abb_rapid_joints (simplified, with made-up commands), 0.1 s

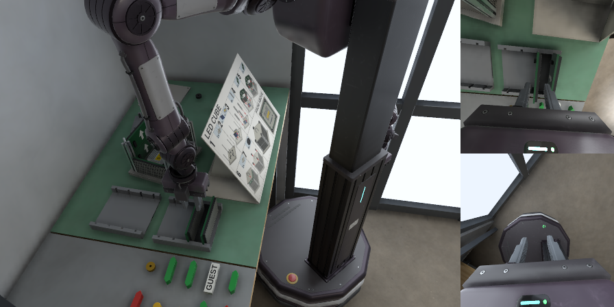R joints -2 15 -128 27 11 -15 -146, -41 -258 591, 0 0 -100, -100 0 0, 40. L joints 31 107 -119 113 -3 -9 33, 45 487 929, 0 0 -100, -76 -65 0, 28. Torso joints 939. Base. Camera -521 695 1724, 59 -37 -72, -59 -80 -8
T_ROB_R: MoveAbsJ [-1.9,15.3,-127.9,26.7,11.1,-15.4,-145.8], v10, fine, tool0;
T_ROB_R: g_MoveTo 40.1;
T_ROB_L: MoveAbsJ [31.2,107.4,-119.2,113.3,-3.0,-8.6,32.7], v10, fine, tool0;
T_ROB_L: g_MoveTo 27.8;
Set_torso [939.3];
Set_base [0.0,0.0,0.0];

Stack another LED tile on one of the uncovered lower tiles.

T_ROB_R: MoveAbsJ [-1.8,15.4,-128.0,26.9,11.1,-15.4,-145.9], v10, fine, tool0;
T_ROB_L: MoveAbsJ [31.3,105.9,-119.7,112.1,-2.3,-8.6,33.2], v60, fine, tool0;
